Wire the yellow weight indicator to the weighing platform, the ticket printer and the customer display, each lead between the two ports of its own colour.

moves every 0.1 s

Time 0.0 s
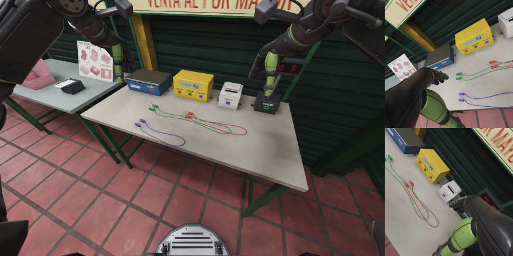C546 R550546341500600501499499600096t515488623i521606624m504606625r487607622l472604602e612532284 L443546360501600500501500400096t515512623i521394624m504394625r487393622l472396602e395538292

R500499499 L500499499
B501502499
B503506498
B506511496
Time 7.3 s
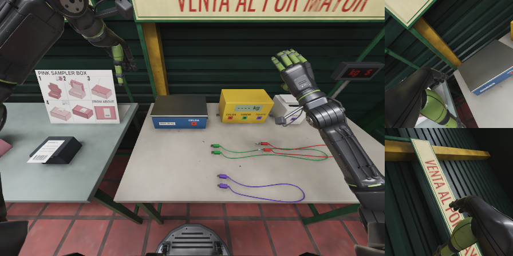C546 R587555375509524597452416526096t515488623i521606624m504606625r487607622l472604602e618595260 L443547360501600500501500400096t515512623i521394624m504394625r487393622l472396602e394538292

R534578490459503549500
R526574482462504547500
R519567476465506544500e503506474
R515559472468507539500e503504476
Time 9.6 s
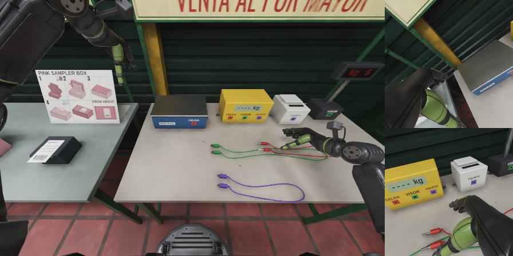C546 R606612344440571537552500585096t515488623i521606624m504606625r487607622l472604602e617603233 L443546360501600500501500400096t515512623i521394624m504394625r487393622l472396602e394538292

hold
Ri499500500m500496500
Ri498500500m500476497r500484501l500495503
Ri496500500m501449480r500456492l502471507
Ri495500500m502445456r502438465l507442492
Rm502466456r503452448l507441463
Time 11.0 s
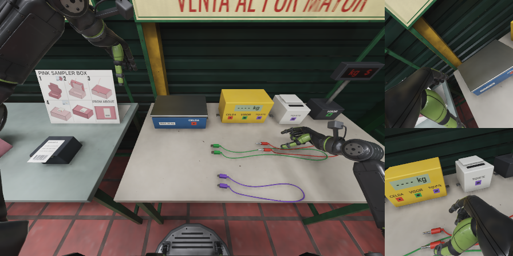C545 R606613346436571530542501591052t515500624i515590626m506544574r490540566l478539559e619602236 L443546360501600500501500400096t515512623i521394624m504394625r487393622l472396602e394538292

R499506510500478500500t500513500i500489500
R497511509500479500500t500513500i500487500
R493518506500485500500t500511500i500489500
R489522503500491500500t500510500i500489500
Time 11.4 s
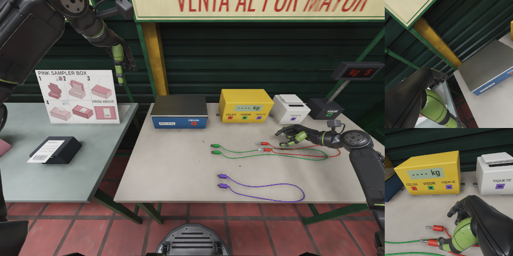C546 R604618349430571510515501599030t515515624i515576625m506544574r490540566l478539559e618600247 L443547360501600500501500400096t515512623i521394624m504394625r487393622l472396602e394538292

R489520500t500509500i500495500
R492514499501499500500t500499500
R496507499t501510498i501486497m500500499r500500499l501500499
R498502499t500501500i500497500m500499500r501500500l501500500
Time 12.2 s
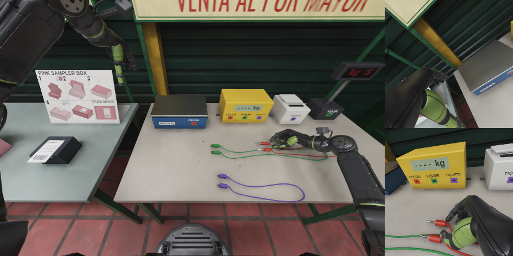C546 R601626349430571508511500599013t515527624i516566625m506544574r490540566l479539559e616603248 L443546360501600500501500400096t515512623i521394624m504394625r487393622l472396602e394538292

R493503506
R489507510500501499500
R487511512
R489512509
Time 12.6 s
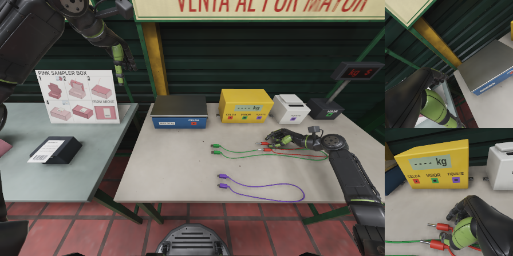C546 R598628353430571508512500599016t515525625i515568625m506544574r490540566l479539560e613605251 L443546360501600500501500400096t515512623i521394624m504394625r487393622l472396602e394538292

R494512504
R498510500
R499507498
R499508498
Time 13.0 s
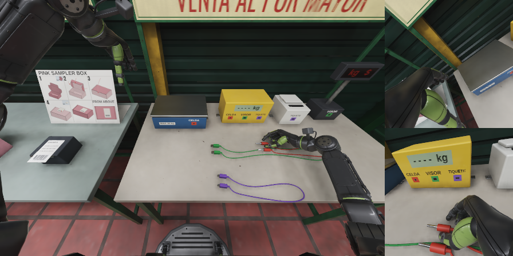C545 R596632355430571509512499599016t516525625i516568625m506544574r490540566l479539560e612606253 L443546360501600500501500400096t515512623i521394624m504394625r487393622l472396602e395538292

hold
Ri498502501
Rt497501500
R499507498t497501499
R499500498t497501499i498504500
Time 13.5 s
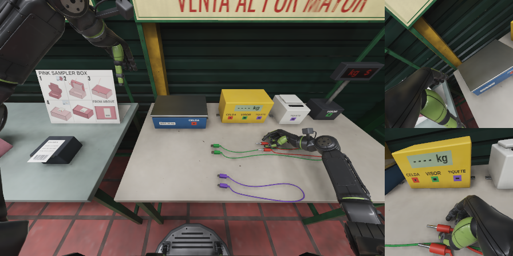C545 R596632356430571510513499599016t517524625i516567625m506544574r490540566l479539560e612607253 L443546360501600500501500400096t515512623i521394624m504394625r487393622l472396602e395538293

R500491498499500500500t496501499
R504482496500500500500i498504500
R507475492t501500500i500501500
R507479490i501499500
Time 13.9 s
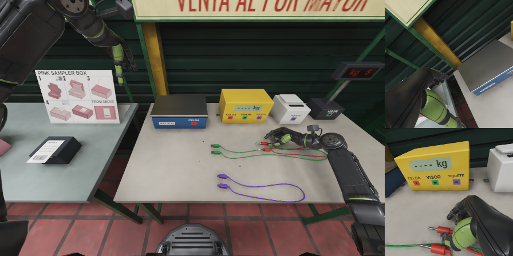C546 R597626353430571509512500599017t513525624i514570625m506544574r490540566l479539560e614604251 L443547360501600500501500400096t515512623i521394624m504394625r487393622l472396602e394538292

R506485492
R502492495
hold
hold
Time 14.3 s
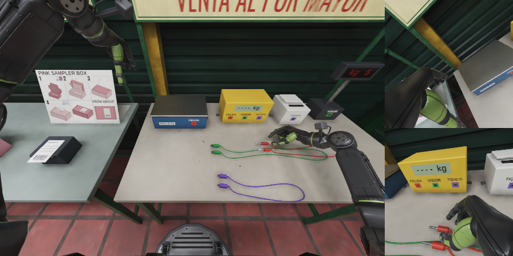C546 R599622352430571509512499599017t515525624i515569625m506544574r490540566l479539560e616603250 L443546360501600500501500400096t515512623i521394624m504394625r487393622l472396602e394538292

R500499499
hold
R498502500
R495506502
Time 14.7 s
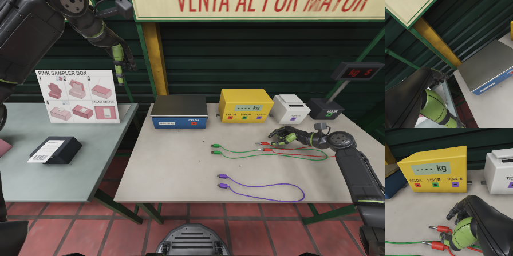C546 R599623352430571509512499599017t515525624i515569625m506544574r490540566l479539560e615603250 L443546360501600500501500400096t515512623i521394624m504394625r487393622l472396602e394538292

R493512505
R492517506
R493518504499500500500
R496516502
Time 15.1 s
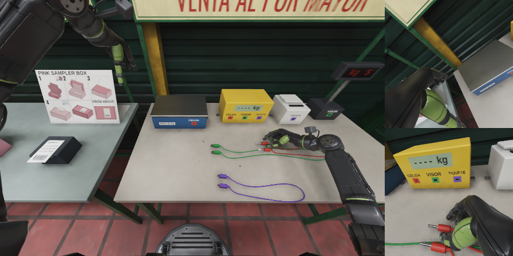C546 R596630354430571508512500599017t515525624i515569625m506544574r490540566l479539560e613606252 L443546360501600500501500400096t515512623i521394624m504394625r487393622l472396602e394538292

R499511500
R499507499
R499506498t500501500i499499500
Rt500506499i500494499m500500498r500500498l500500498
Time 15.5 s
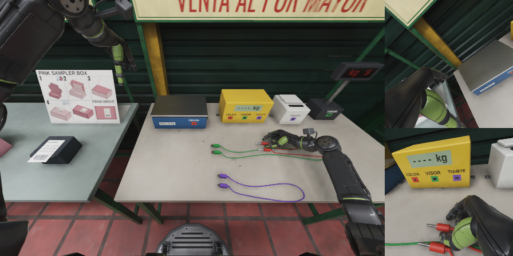C545 R597632355430571509513499599016t516525624i516568625m506544574r490540566l479539560e612607253 L443546360501600500501500400096t515512623i521394624m504394625r487393622l472396602e395538293

Rt500510498i500490498m500500497r500500497l501500497
Rm500500497r500500497
Rt500505499i500493498m500500497r500500497l501501497
Rt499500501i499499500m500500497r500500497
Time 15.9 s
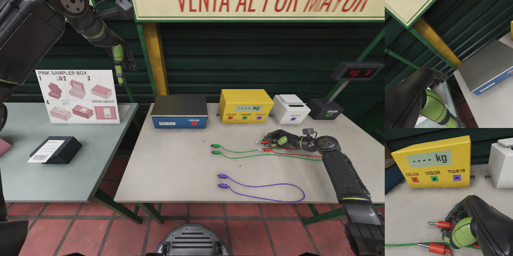C546 R597632355430571510513499599005t517533622i517562624m506544570r490540562l479539556e612607253 L443547360501600500501500400096t515512623i521394624m504394625r487393622l472396602e395538292

R499503496t498493502i498505501m500500497r500500497l500500498
R499501497m500500499r500501499
R499500498i499505501m500500501r500501502l500500502
R500500498m500500503
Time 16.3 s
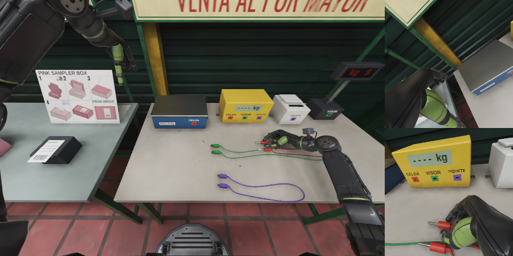C546 R596632355430571509512500599011t516528624i516564624m506544569r490541562l479539556e612606253 L443546360501600500501500400096t515512623i521394624m504394625r487393622l472396602e395538292

Rm500500503r500500503l500500503
hold
hold
Rt500503499i500497500m500500501r500500501
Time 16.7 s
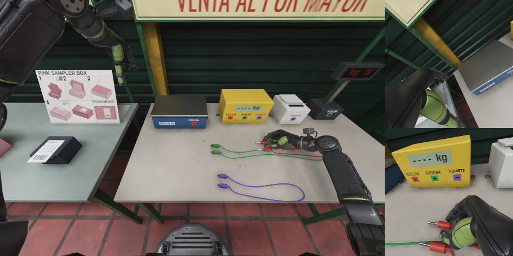C546 R596632355430571509512500599012t516528624i516565625m506544572r490541564l479539558e612606253 L443546360501600500501500400096t515512623i521394624m504394625r487393622l472396602e395538292

Rt500508498i501492499m500500499r500500499l500500499
Rt500514497i501487497m500500497r500500497l500500498
R499501498500500500500t500513497i501487496l501501497
Rt500510497i501491497m500500497r500500497
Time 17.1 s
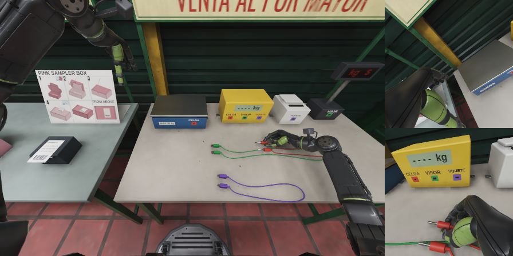C546 R596632354430571509513500599003t516534623i516560624m506544569r491541562l479540556e612606252 L443546360501600500501500400096t515512623i521394624m504394625r487393622l472396602e394538292

Rt500510497i501490497m500500497r500500497l501501498
Rm500500497l500500498
Rt500511497i502488497m500500497r499500497l500500498
R499499499i502488496m500500497l500500498
R499495499t500512496r500501498l500501498
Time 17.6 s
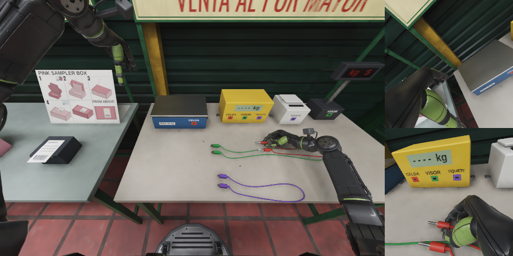C546 R596632354430571509513500599003t516534623i516560624m507544565r490541558l479540553e612606252 L443546360501600500501500400096t515512623i521394624m504394625r487393622l472396602e394538292

R498489499500501500500
R498480500499502501500t501509498i501492498m500501498r500501499l500501499
R495477500497505502500t501504499i501497499r499501499
R490478501495510505500i500497499m500501500
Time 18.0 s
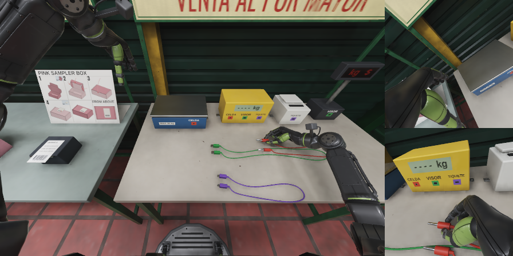C546 R595625355429570510516502599004t515534624i516560625m507545563r490542557l478542551e613605252 L443546360501600500501500400096t515512623i521394624m504394625r487393622l472396602e394538292

R485484502493516508500r500501500
R481489504491521510500t501505499i501495499l500500501
R478494504489524511500
R477495504488525512500t501507498i501493498m500500501
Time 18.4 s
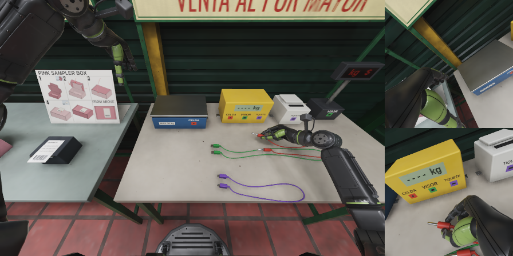C546 R588620357425562522541519589004t515534624i516560625m507545563r490542557l478542552e614605249 L443546360501600500501500400096t515512623i521394624m504394625r487393622l472396602e394538292

R476495504488525513500t501508497i501491497l501500500
R476495505488525513500t501510497i501490497m500500499l501500499
R475495504488526513500t501511497i501489497m500500499r500501499
R475494505488527513500t502513496i502487496l500500499
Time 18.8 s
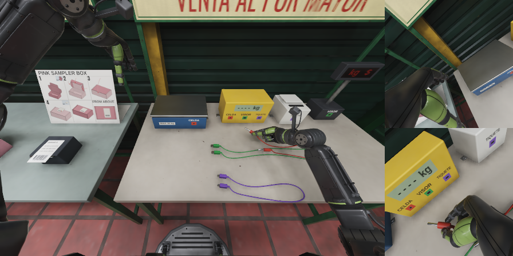C546 R578618359425552540564543564003t515534623i516560625m507545563r490543557l479542551e608610252 L443546360501600500501500400096t515512623i521394624m504394625r487393622l472396602e394538292

R475495505487526513500t502512497i502488496
R475495505487526513500t502509497i502490496
R475495504488525512500t501509498i501491497
R475494504488525512500t501507498i501493498
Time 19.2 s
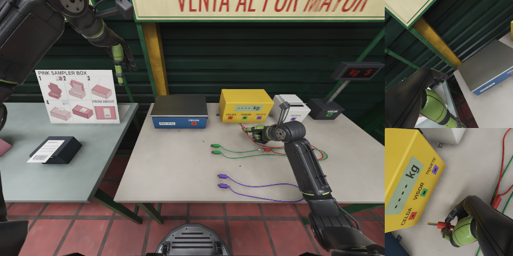C546 R567617362434548558571565527003t515534624i516560625m507545563r490543556l478542551e596616262 L443546360501600500501500400096t515512623i521394624m504394625r487393622l472396602e395538292

R477496506489524512500t501509498i501491498
R480500509491520510500t501511497i501489497
R484506512493515508500t501507498i501493498
R491510515495509505500
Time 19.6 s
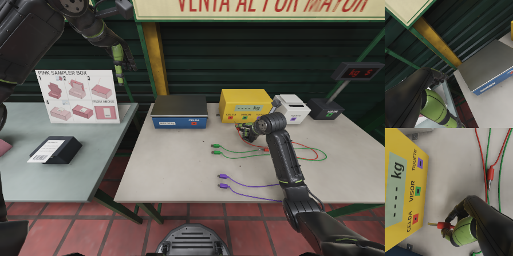C546 R559617367445547569563578497003t515534624i516560625m507545563r490543556l478542551e584618272 L443546360501600500501500400096t515512623i521394624m504394625r487393622l472396602e395538292

R495512515497505502500m500500501r500499501l500500501
R499510511t501508498i501492498
R501506506t501507498i501493498
R500502502l501500500
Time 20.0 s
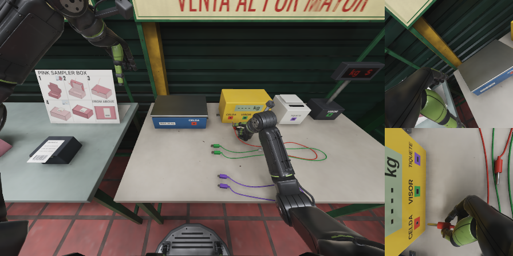C546 R558622372447548570561579492004t515534624i516560626m507545563r490542557l478542552e581617275 L443546360501600500501500400096t515512623i521394624m504394625r487393622l472396602e395538292

hold
hold
hold
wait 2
R502499499
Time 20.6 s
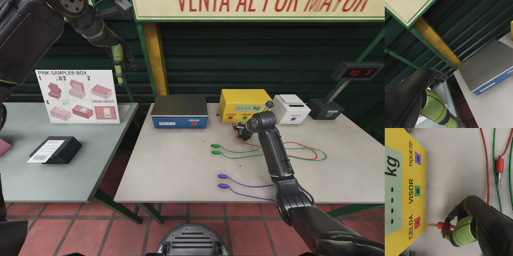C546 R558622372447548570561579492004t515534624i516560625m507545564r490542557l479542552e580617275 L443546360501600500501500400096t515512623i521394624m504394625r487393622l472396602e395538292

hold
hold
hold
R499499503501502500500
R497500507502503500500
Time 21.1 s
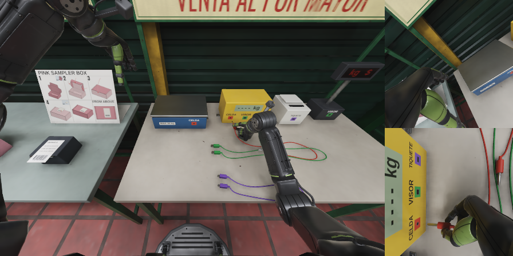C546 R558622373448548571561579492004t515534624i516560625m507545564r490542557l479542552e580617275 L443546360501600500501500400096t515512623i521394624m504394625r487393622l472396602e395538292

R496501511503504500500
R497501513503504500500
R498500510502503500500
R499499506
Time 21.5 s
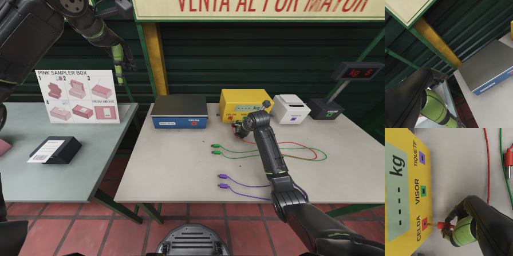C546 R557623378451545575561579492004t515534624i516560625m507545564r490542557l479542552e577617277 L443546360501600500501500400096t515512623i521394624m504394625r487393622l472396602e395538292

hold
hold
hold
R501499500
R501499501
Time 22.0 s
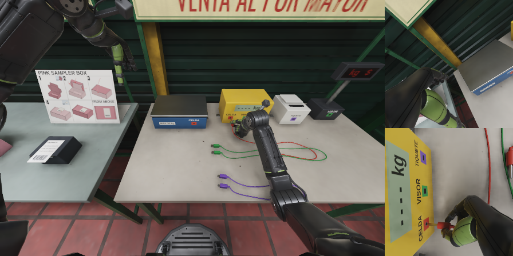C546 R557623379452545575561579492004t515534624i516560625m507545564r490542557l479542552e577616278 L443546360501600500501500400096t515512623i521394624m504394625r487393622l472396602e395538292

R501499505
R500499507
R500499505
hold
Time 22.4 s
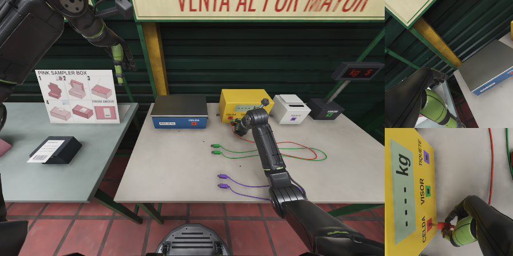C546 R557623381452545575561579491004t515534624i516560625m507545564r490542557l479542552e576615280 L443546360501600500501500400096t515512623i521394624m504394625r487393622l472396602e395538292

hold
hold
R500499500t501511497i501489496m500500501
R500499503499500500500t502514496i502486495
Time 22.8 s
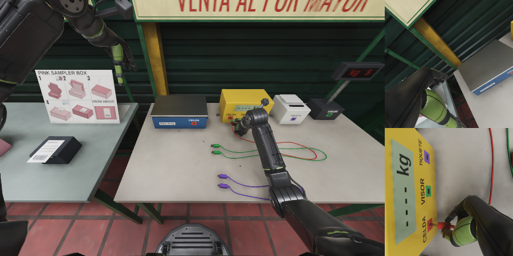C546 R557623382452545575561579491003t514534624i516559625m507545564r490542557l479542552e576615280 L443546360501600500501500400096t515512623i521394624m504394625r487393622l472396602e395538292

R500499505m500500499r499501499
R500499505
R500499506t502515495i502485495
R500498507t503518494i503482493
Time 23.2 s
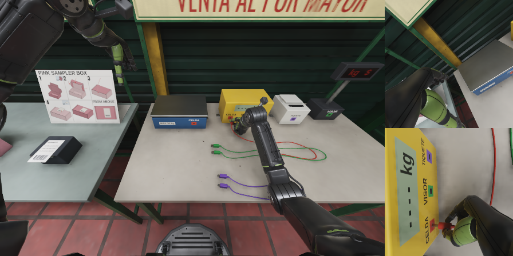C545 R557623384452546575561579491002t512535624i516559625m507545563r490543556l478542551e575614282 L443546360501600500501500400096t515512623i521394624m504394625r487393622l472396602e395538292

R500498508t505521492i504479491
R500499507t505524491i504476490
R500499506t506527489i504474488l500500499
R500499507t507529487i503471486
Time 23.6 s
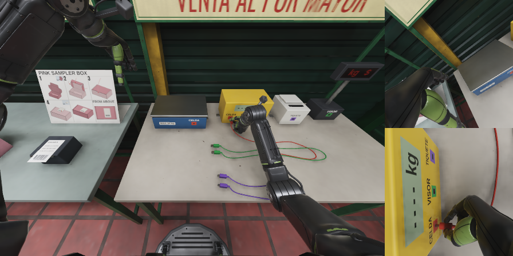C545 R557623386452546575561579490001t510536623i518558625m507545563r490543556l478542551e575613284 L443546360501600500501500400096t515512623i521394624m504394625r487393622l472396602e395538293

R500499505t508529487
R499499501
R499499500500500500500
hold
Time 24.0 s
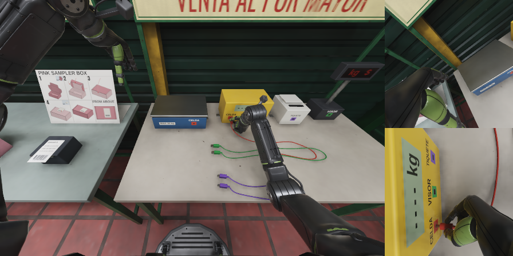C546 R558622386452547575561579490000t509536623i516558625m507545563r490543556l478542551e575613284 L443547360501600500501500400096t515512623i521394624m504394625r487393622l472396602e395538292

hold
hold
R499499500t504515495i502485494
R500499499t499500500i500499500
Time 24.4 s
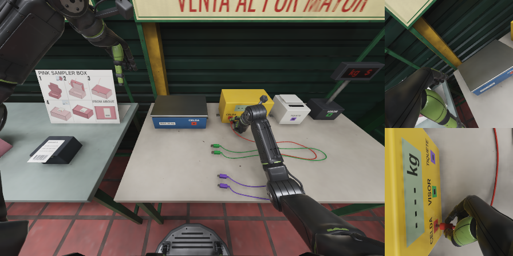C546 R558622386452546575561579490001t509535623i516558625m507545563r490543556l478542551e575613284 L443546360501600500501500400096t515512623i521394624m504394625r487393622l472396602e395538292

Rt500498500i500502500
Rt501496500i500504500
Rt503491500i500509500m500500502r500499502l500499501
R499499497t505491500i499510500m500497504r500498505l501498505
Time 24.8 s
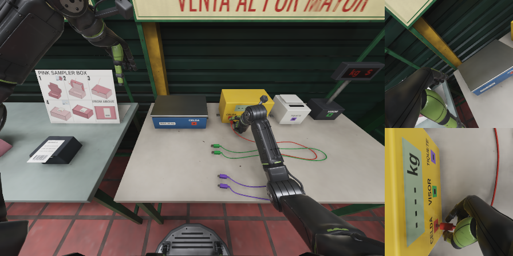C546 R557622385452546575561579490011t510528624i516565625m507545564r490543557l478541551e575613283 L443546360501600500501500400096t515512623i521394624m504394625r487393622l472396602e395538292

R499499489t504495500i499506500m500499507r500499504l500499504
R498499482t503499500i499501500r501497504l501498504
R498497483m499500506r501498504l501499504
R497495489t502500501m499500502l501499504
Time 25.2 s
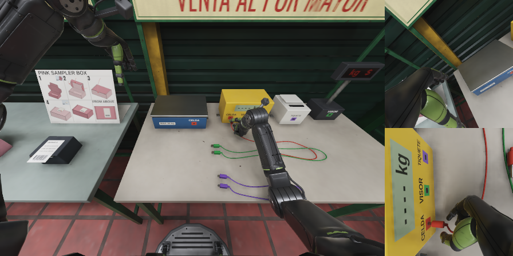C546 R557622380452546575561579490015t514526624i515568625m507543570r490540562l479539556e576616280 L443546360501600500501500400096t515512623i521394624m504394625r487393622l472396602e395538292

R495492496m500500502r500500502l500501503
R493492500m500500502r500500502l500500501
R494492503l500500501
R497494504r500501501
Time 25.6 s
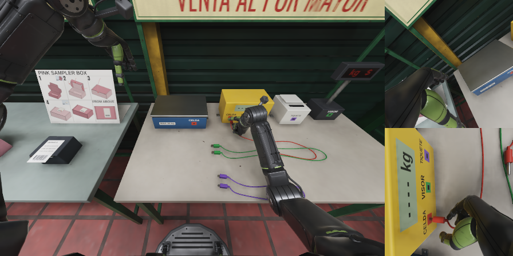C546 R554619380452547575561579490017t515525625i514571626m506543573r491539565l479539559e574615281 L443546360501600500501500400096t515512623i521394624m504394625r487393622l472396602e395538292

R498496505m500501501r499501501
R498497506i501495500m500501501
R498497506
R498497506i501493500
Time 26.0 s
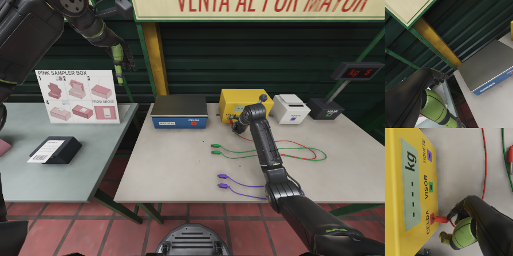C546 R554619382452547574561578489018t515525625i514573626m506543574r490540566l478539560e573614283 L443546360501600500501500400096t515512623i521394624m504394625r487393622l472396602e395538292

R498497508i501492499
R498498509i502490499
R498498511i502489498
R497497512i502489498
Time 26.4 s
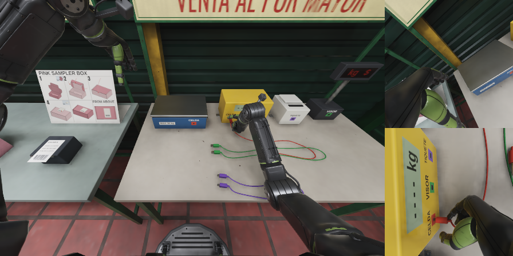C545 R554619384453548574561578488018t515525625i514572626m506543574r490540566l478539560e573613285 L443546360501600500501500400096t515512623i521394624m504394625r487393622l472396602e395538293

R497496512i502488498
R497496511i503488498
Ri503487498
R497496505i503486498
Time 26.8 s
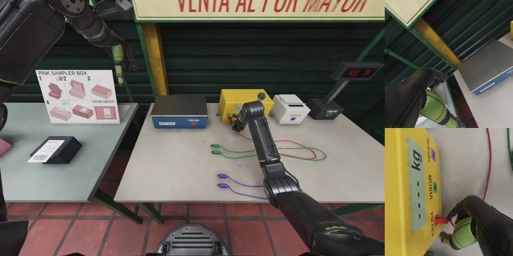C545 R554620386453548574561578488017t515525625i514571626m506543574r490540566l478539560e572612286 L443546360501600500501500400096t515512623i521394624m504394625r487393622l472396602e395538293

R498497500
R501499495i503485498
R506499494i503486497
R510497495e511502495
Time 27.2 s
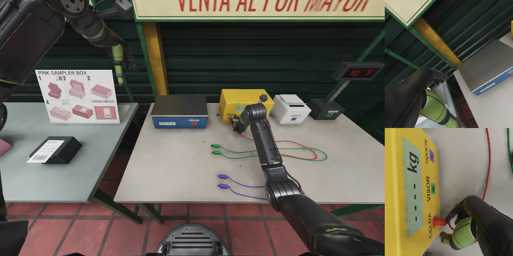C546 R556620383452547574561579490013t515525625i517562625m506544574r490540566l478539560e574613283 L443547360501600500501500400096t515512623i521394624m504394625r487393622l472396602e395538292

R508495496e509500497
Ri500498500
Ri498508502
Ri498510502
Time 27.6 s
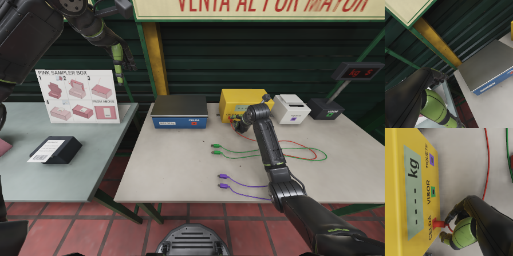C546 R558619383452546575561579490012t515525625i516561624m506544574r490540566l478539560e576613283 L443546360501600500501500400096t515512623i521394624m504394625r487393622l472396602e395538292

hold
Ri499504501
R502498496t500499500i499503501
R503496491i499502500
